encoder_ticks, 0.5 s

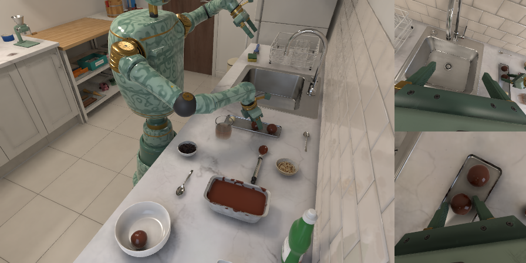R joints 73 15 -82 76 -140 74 -2, 570 4 27, 31 29 -90, 69 -72 0, 58. L joints 66 91 -31 136 -133 97 21, 417 381 330, 71 6 -70, 8 -100 0, 110. Torso joints 383. Base. Camera 687 -973 716, -31 72 -62, 91 40 0
2880,2215,1113,2914,456,2890,2030,58,2795,3078,1691,3594,532,3154,2286,110,383,0,0,2048

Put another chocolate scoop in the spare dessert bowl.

2871,2214,1112,2908,452,2879,2031,58,2794,3078,1691,3594,531,3154,2287,110,383,0,0,2048
